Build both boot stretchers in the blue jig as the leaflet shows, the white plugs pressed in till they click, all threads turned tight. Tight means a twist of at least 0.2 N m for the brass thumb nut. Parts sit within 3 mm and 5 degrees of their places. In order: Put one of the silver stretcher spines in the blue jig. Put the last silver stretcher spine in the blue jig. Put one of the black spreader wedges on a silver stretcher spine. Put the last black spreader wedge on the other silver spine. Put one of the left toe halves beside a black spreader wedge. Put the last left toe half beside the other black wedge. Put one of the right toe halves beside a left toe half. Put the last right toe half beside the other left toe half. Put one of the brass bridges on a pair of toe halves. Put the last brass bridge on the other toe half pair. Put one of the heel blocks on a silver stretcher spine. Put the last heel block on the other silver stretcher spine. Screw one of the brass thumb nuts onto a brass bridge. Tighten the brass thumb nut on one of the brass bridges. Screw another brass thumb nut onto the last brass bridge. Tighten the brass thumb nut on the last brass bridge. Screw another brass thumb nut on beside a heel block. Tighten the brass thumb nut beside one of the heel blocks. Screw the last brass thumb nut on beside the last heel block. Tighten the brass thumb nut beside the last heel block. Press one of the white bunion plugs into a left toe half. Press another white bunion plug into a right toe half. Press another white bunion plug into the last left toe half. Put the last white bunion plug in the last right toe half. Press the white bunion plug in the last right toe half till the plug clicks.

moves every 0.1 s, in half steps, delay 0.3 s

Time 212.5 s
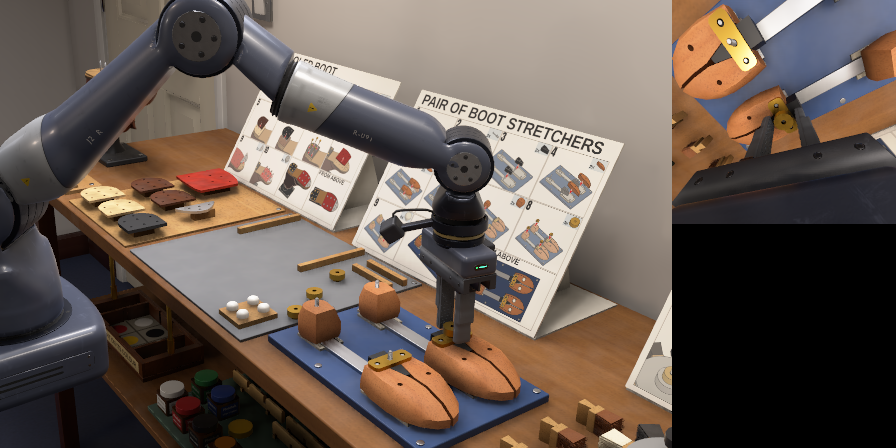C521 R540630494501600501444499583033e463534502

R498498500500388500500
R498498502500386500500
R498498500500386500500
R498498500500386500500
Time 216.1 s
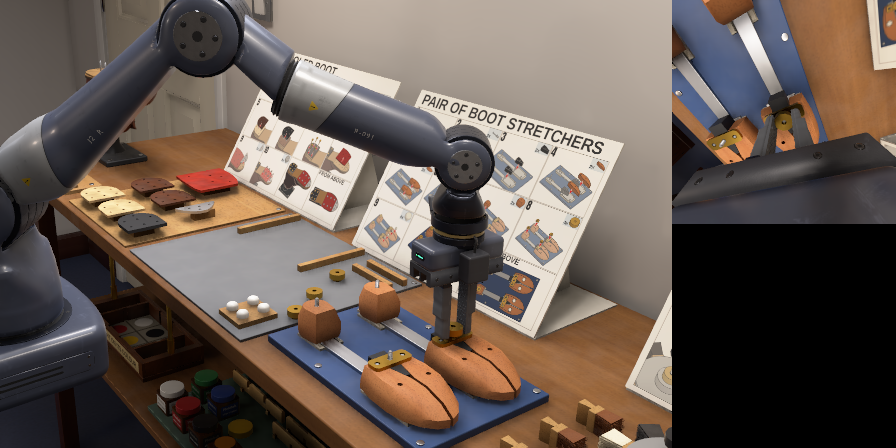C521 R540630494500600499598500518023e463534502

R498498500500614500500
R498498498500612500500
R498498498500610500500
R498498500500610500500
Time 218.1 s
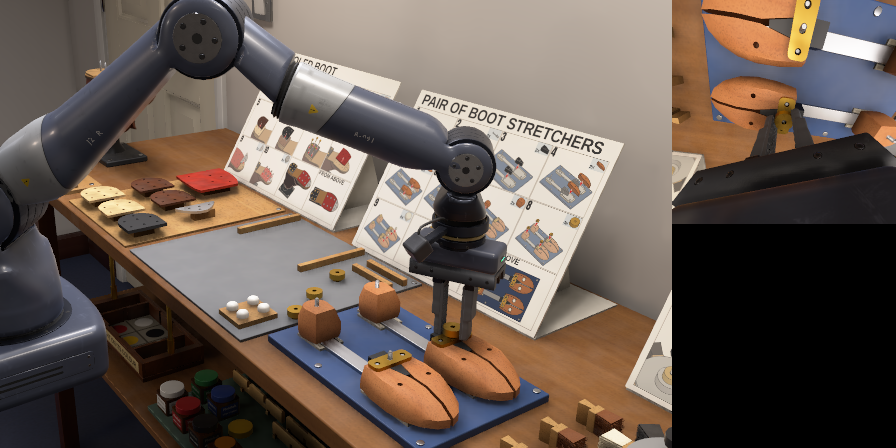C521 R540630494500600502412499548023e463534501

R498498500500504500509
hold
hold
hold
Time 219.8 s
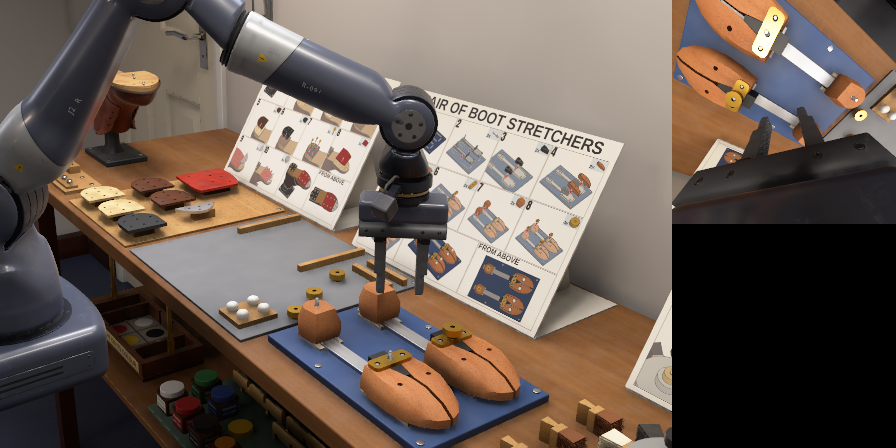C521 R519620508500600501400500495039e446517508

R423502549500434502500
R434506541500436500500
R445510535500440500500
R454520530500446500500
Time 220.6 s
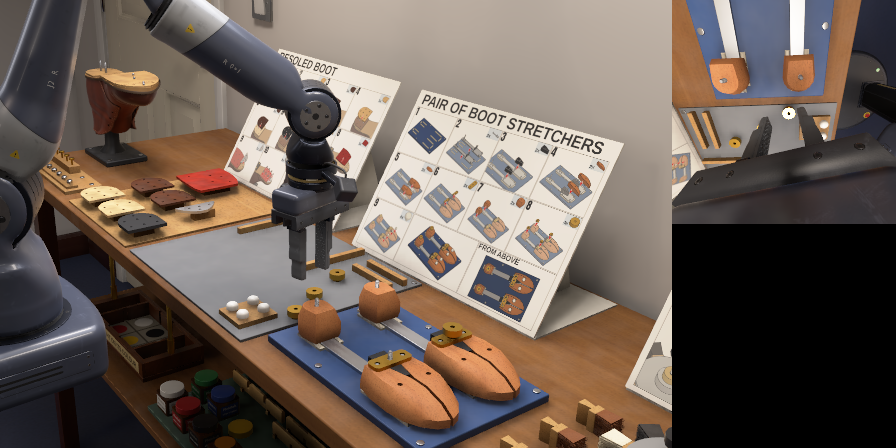C521 R490627527500600500440500420039e431508516

R498522500
R498506500
hold
hold
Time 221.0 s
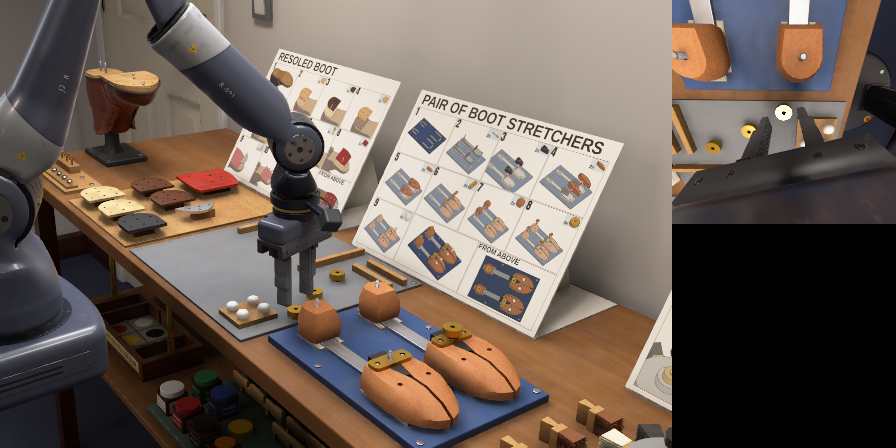C521 R488635529499600500440499420039e435510518

hold
hold
R500500498
R502500498
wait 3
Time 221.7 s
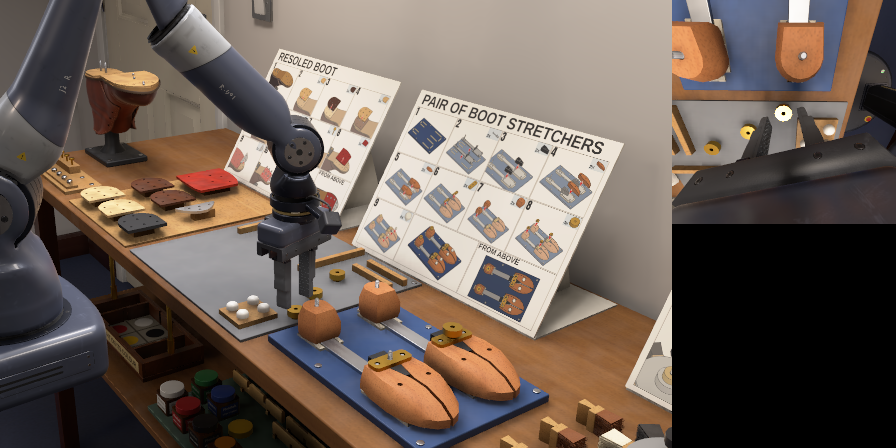C521 R488635529499600500440500420039e436510518

R498504500
R498510498
R500518498500498500500
R500524498
R500520500
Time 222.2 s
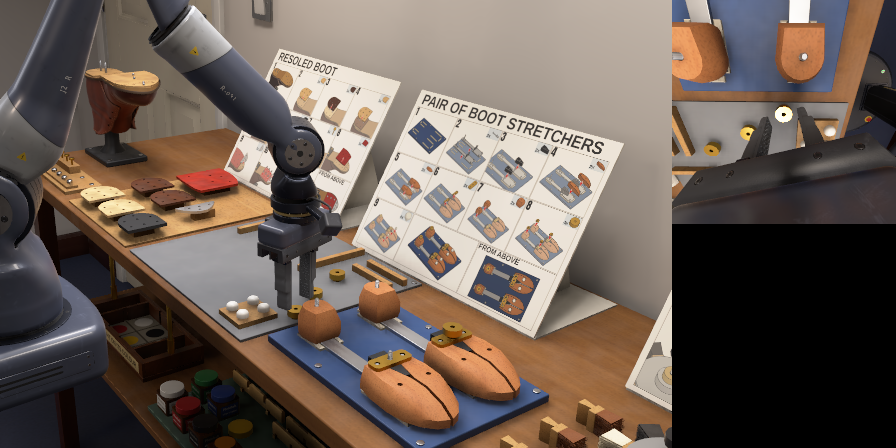C521 R488637529499600500440500420039e436511518

R500512500
R500506500
hold
hold
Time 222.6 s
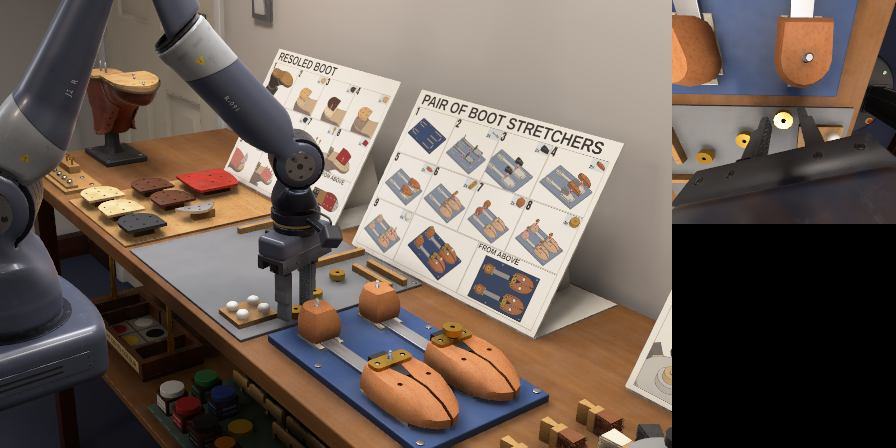C521 R488641529499600500441499420039e439513519

R498498500500500500461
hold
R500500498
R500500498
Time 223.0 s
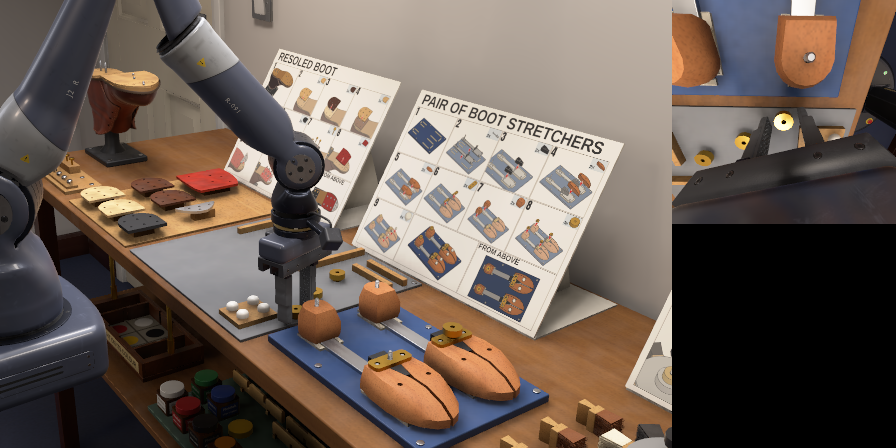C521 R488641529499600500441499420031e440513519

hold
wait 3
R500484500
R502464498
R511434492
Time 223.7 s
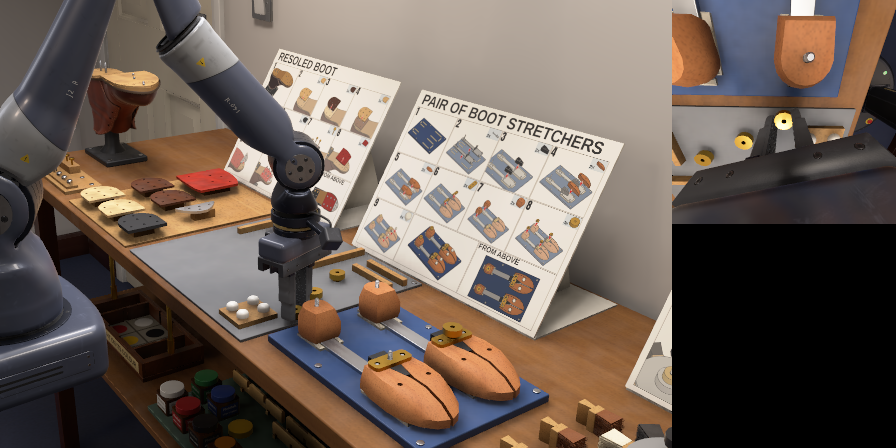C521 R488641528499600500441499420023e440513519

R520418487500496500500
R526434486500476500500
R526464486500454500500
R526480486500438500500
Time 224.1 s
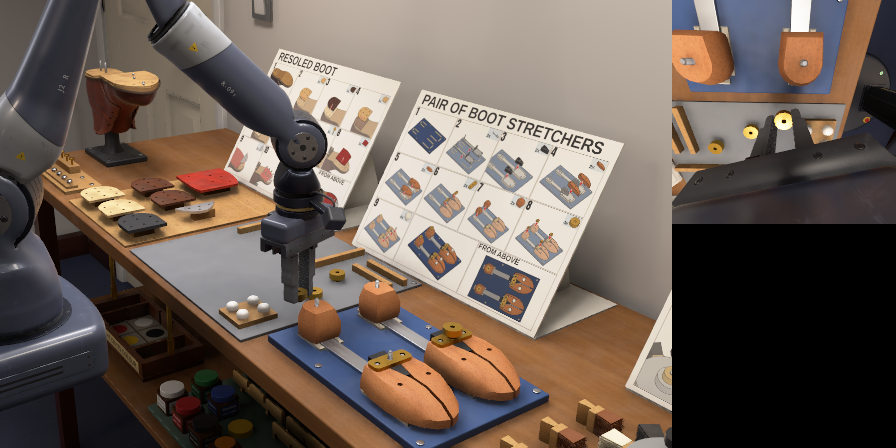C521 R490628527500600500442500419023e432508516

R528488483500434500500
R532494483500434500500
R535496480500434500500
R536498474500434500500
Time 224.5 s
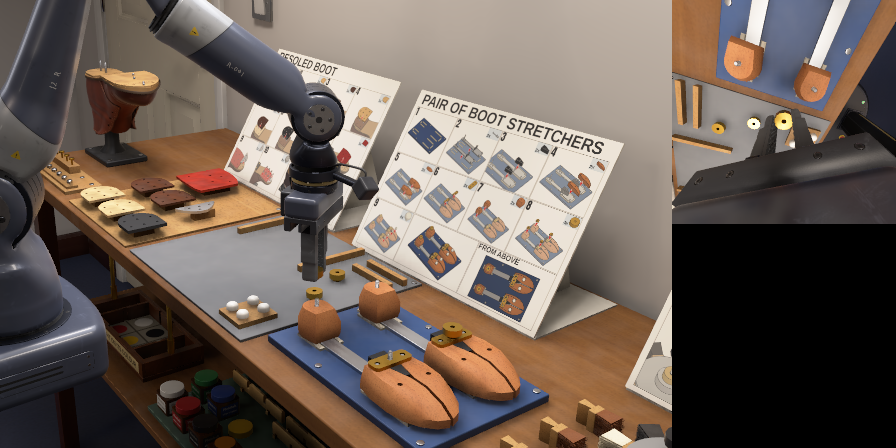C521 R496623524499600500479500402023e432508515

R538500469500432500500
R535500466498432498500
R530500463498434498500
R526498463500432500500
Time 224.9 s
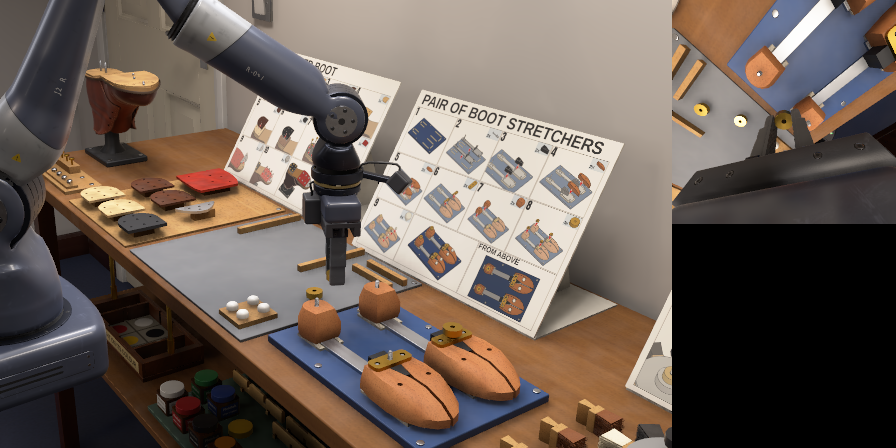C521 R504623519499600500529501404023e438511513

R520500464500432500500
R518500465500434498500
R516500465500434500500
R514498463500432500500
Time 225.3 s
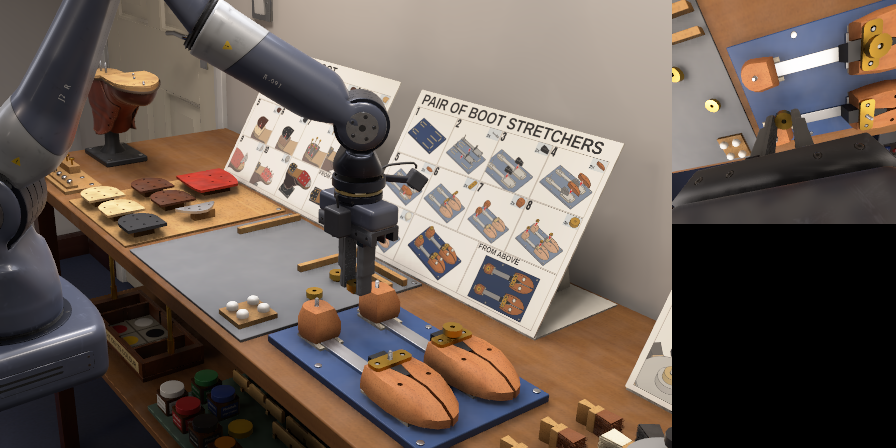C521 R510623511499600500572500430023e442514510

R512498462500432500500
R512498460498434498500
R511500458498432500500
R509500458500432500500
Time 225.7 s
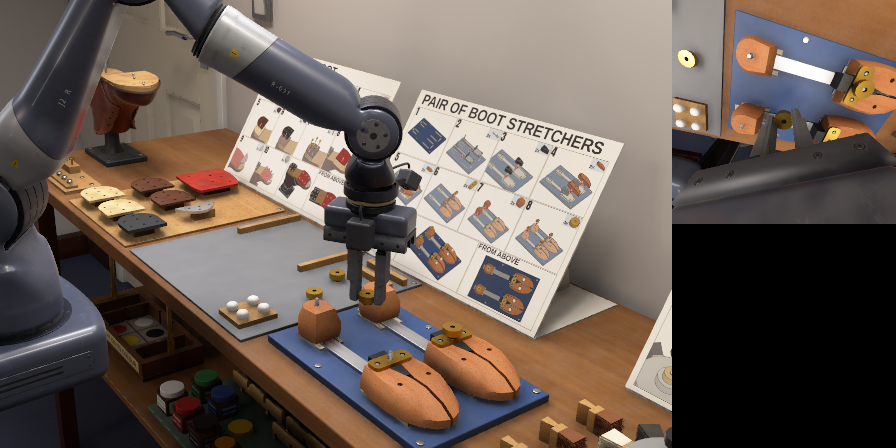C521 R514623503500600500596500473023e444515506

R507500458500434500500
R506500463500432498500
R507500468500434500500
R505500471500434500500
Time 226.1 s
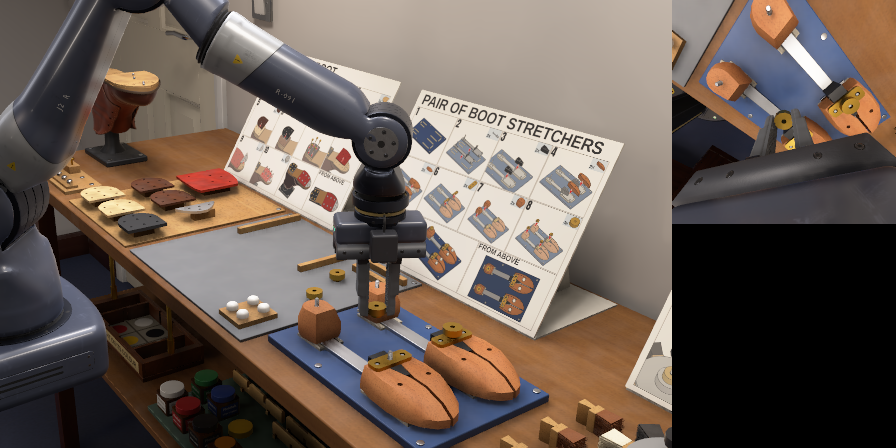C521 R516623493500600500596500529023e446517502

R506500473500434500500
R505498471500440500500
R507500466500446500500
R506504464500468500500
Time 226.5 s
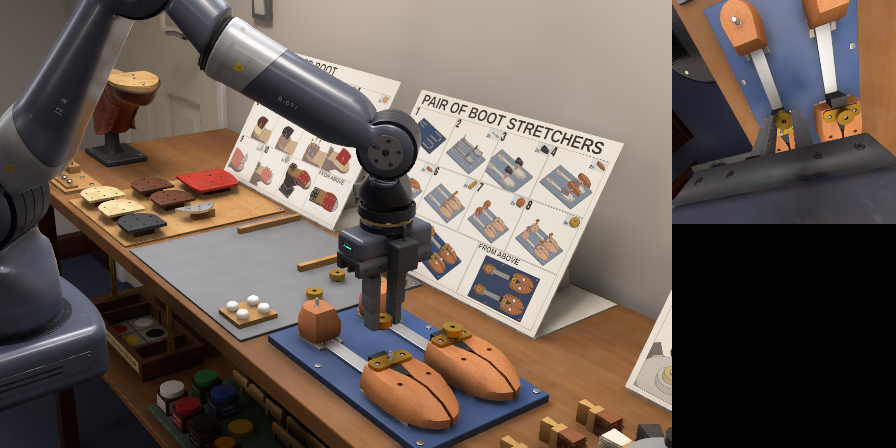C521 R518623486500600501571500571023e447518499

R507504466
R503502479
hold
hold
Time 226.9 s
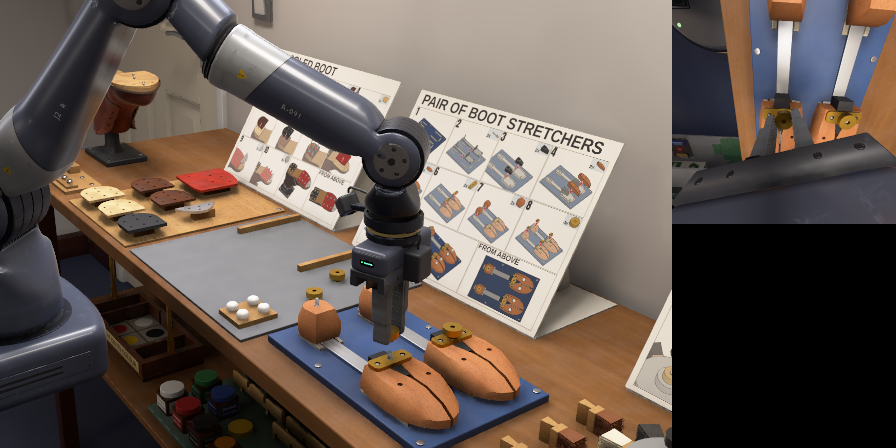C521 R519624479499600501556500583023e449520496

hold
hold
hold
R498500502
hold
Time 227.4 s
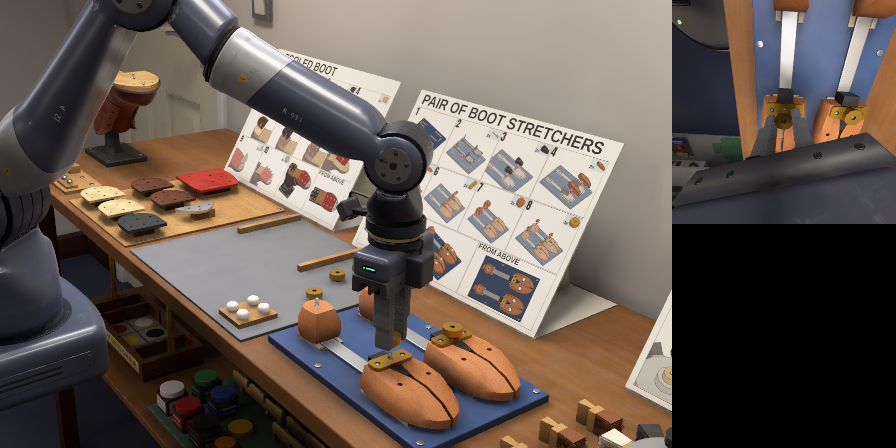C521 R519624479500600501556500583023e449520495

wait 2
R500502500500498498500
R500506500
R500508500
R500508498
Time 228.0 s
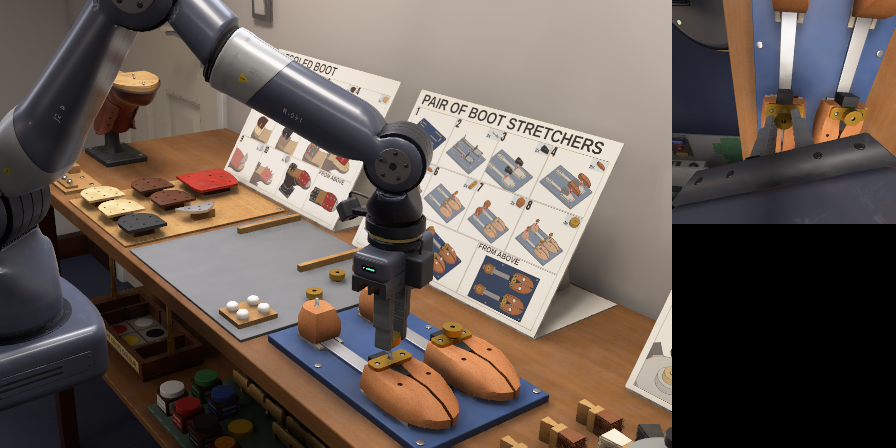C521 R519625479500600500555500583023e449520495

R498508498
R498508500
R498510500
R498508500
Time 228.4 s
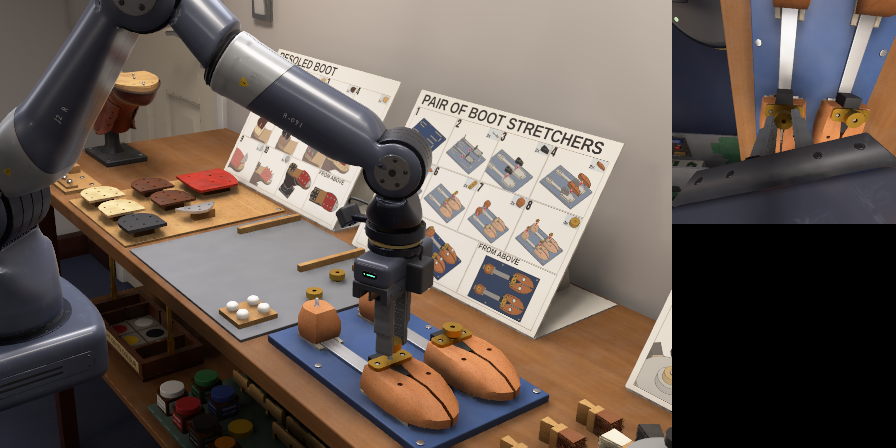C521 R519627479500600501555499583023e450521495

hold
hold
R498500500500548500500
R498500500500598500500
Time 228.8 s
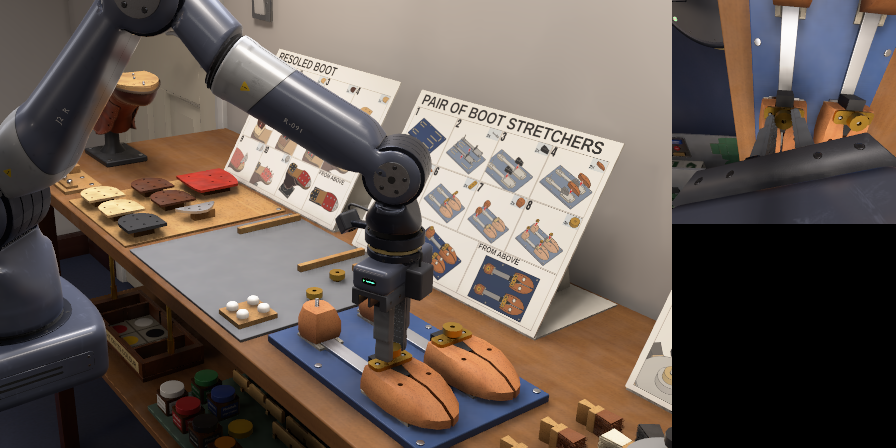C521 R519628479500600500555499583023e450522495

R498500500498616500500
R498500500498618500500
R498500500500618500500
R498500500500618500500
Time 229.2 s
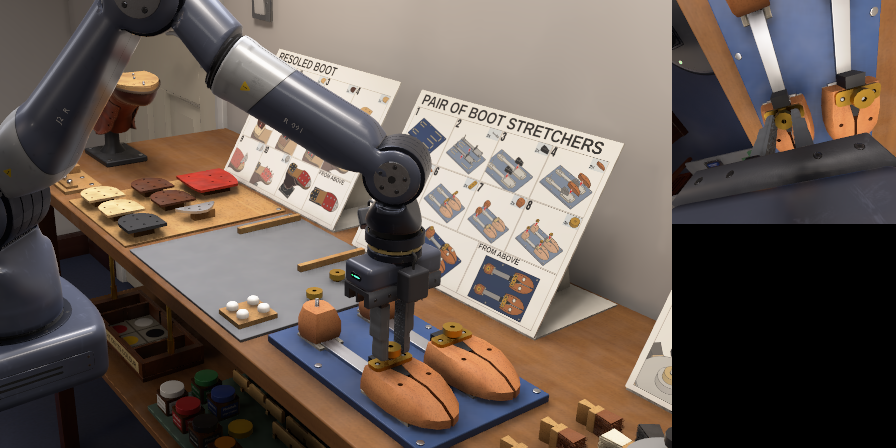C521 R519628479500600500591500541023e450522495

R498500500498618500500
R498500500498618500500
R498500500500618500500
R498500500500618500500
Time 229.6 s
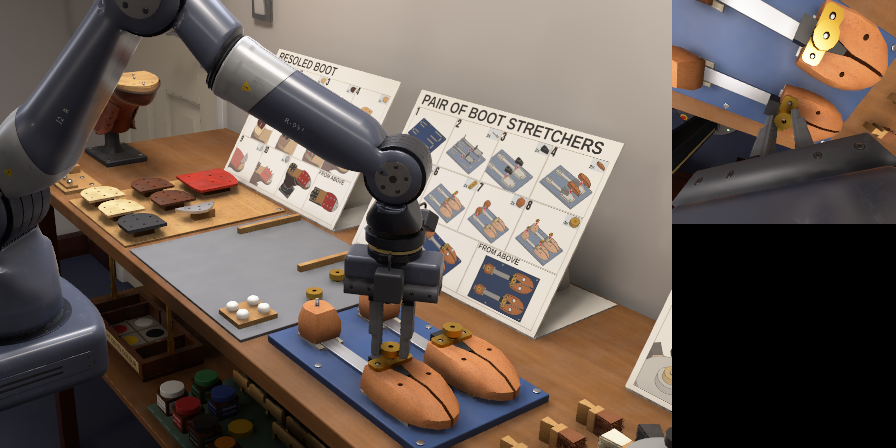C521 R519628479499600499590500456023e451522495

R498500500500618500500
R498500500500616500500
R498500502500620502500
R498500502500618502500
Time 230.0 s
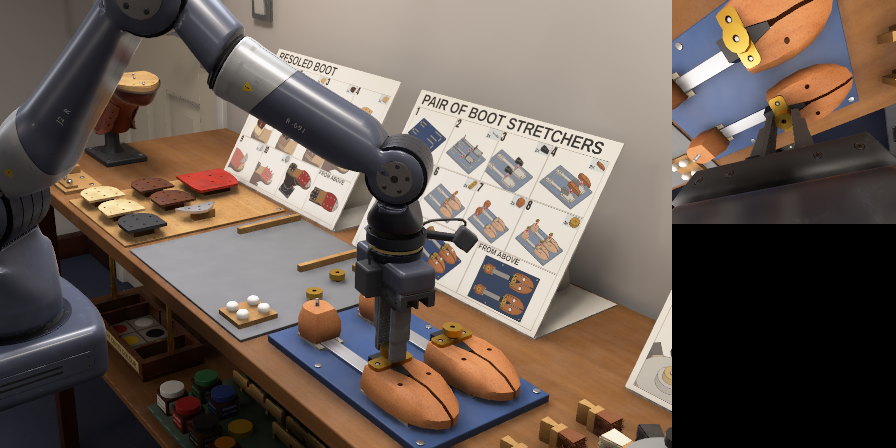C521 R519628479499600500513500401023e451522495

R498500502500618500500
R498500502500616500500
R498500502500618500500
R498500500500618500500
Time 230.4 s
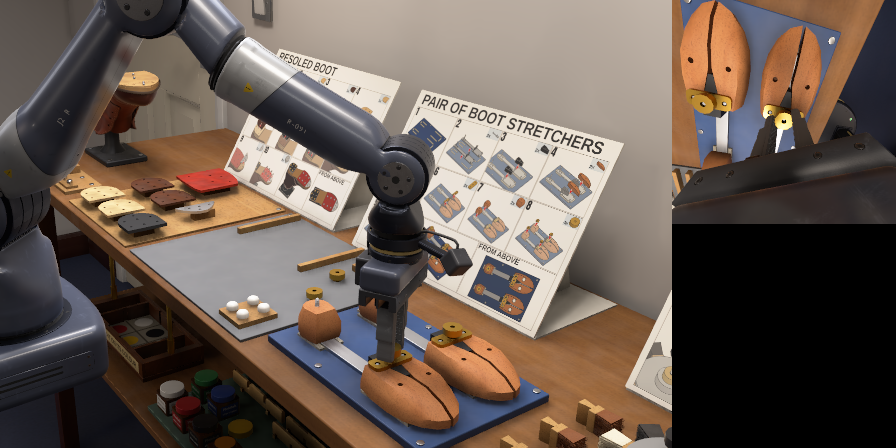C521 R519628479498600500441499419023e451522495

R500500500500618500500
R500500500500618500500
R500500500500616500500
R500500500500616500500
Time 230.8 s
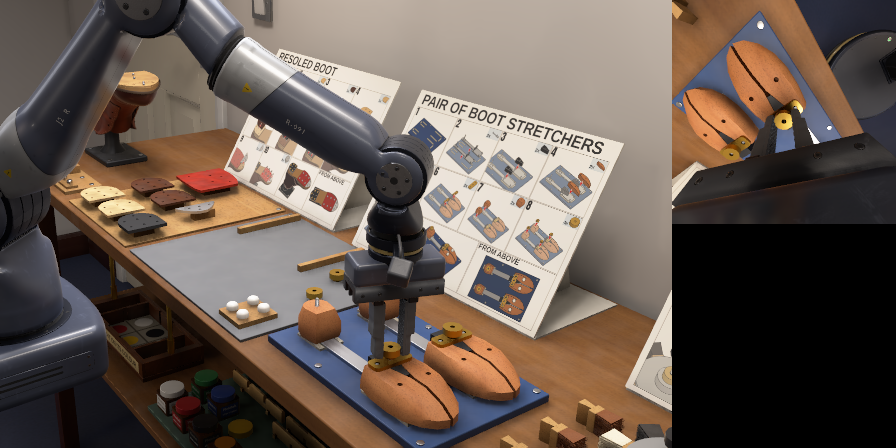C521 R519628479499600501400499494023e451522495

R500500500500618500500
R500500500500618500500
R500500500500620500500
R500500500500610500500
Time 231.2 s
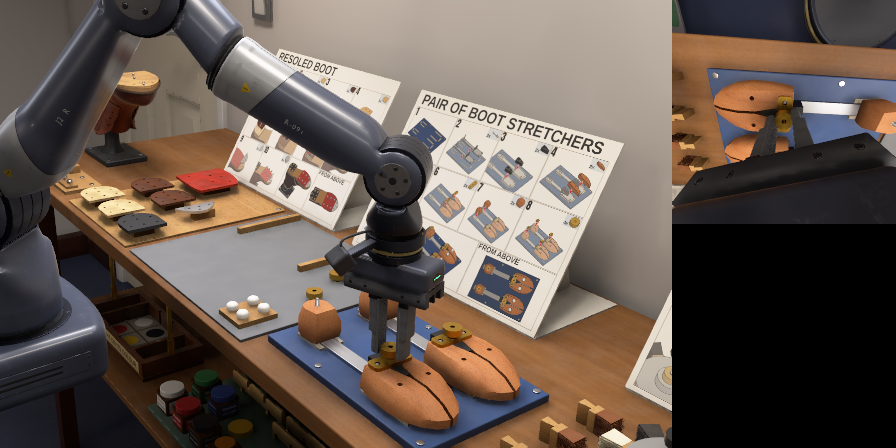C521 R519628479500600501431499572023e451522495

R500500500500570500500
hold
R500500500500504500500
hold
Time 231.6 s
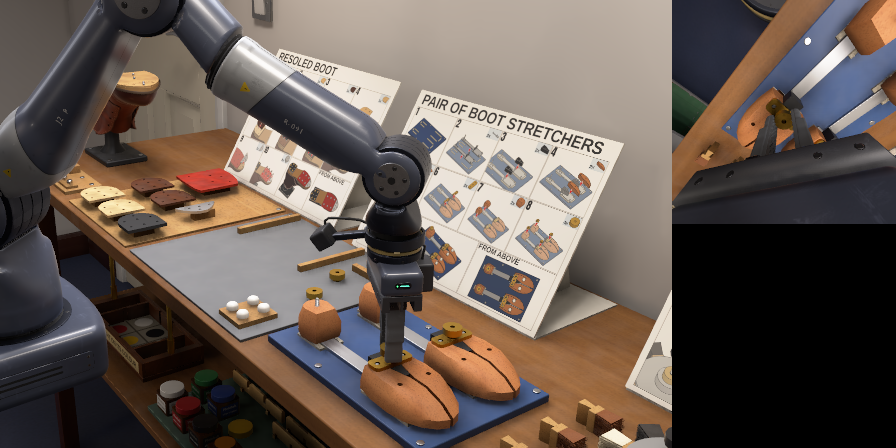C521 R519628479500600501499499600023e450522495

hold
R498500500500500500510
hold
hold
R500500500
